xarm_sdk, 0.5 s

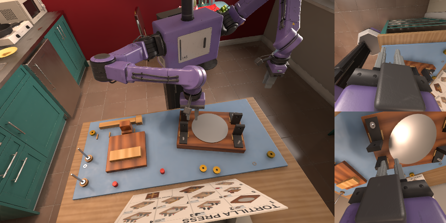R 457 -200 145, 2 1 -100, 51 86 2, 24. L 458 219 152, 0 0 -100, 85 -52 0, 26. Base. Camera 844 -440 709, -62 21 -76, 41 91 -9
right.set_servo_cartesian([457.4, -200.5, 145.0, 179.0, 1.0, 149.4])
right.set_gripper_position(216)
left.set_servo_cartesian([457.7, 218.8, 152.3, 179.7, -0.1, 58.7])
left.set_gripper_position(234)
base.move(0.0, 0.0, 0.0)

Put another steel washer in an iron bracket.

right.set_servo_cartesian([438.2, -351.5, 141.1, 178.9, 0.7, 104.4])
left.set_servo_cartesian([457.6, 218.9, 152.3, 179.7, -0.2, 58.7])
